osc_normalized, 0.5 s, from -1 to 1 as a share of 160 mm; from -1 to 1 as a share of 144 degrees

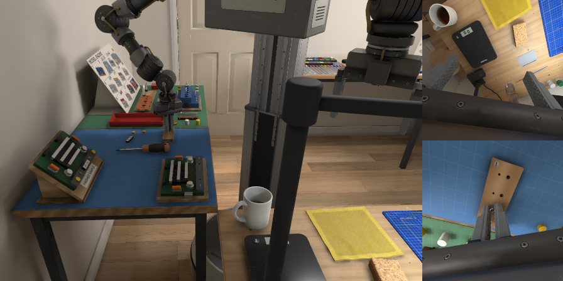R 157 -342 29, 0 0 -100, 93 -36 0, 8. L 398 412 363, 0 0 -100, 0 100 0, 110. Camera 998 479 590, -72 -51 -47, -59 81 2

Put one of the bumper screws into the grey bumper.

[0.008, 0.018, 0.144, -0.001, 0.000, 0.007, 1.00, 0.000, 0.000, 0.000, 0.000, 0.000, 0.000, -1.00]
